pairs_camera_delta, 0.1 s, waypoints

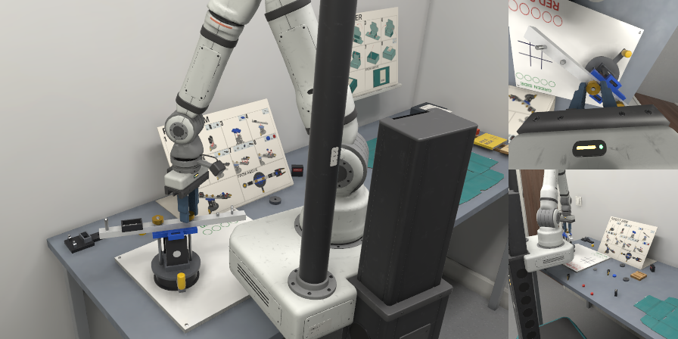R -153 103 1198, -2 89 46, -46 40 -79, 27. Base. Camera 827, 2 -89 -45

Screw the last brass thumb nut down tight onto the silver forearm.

position x=+0 y=+0 z=+0 rotation rx=+0.0 ry=+0.3 rz=+0.2 grip=-26 | base forward=+0 left=+0 turn_left=+0.0
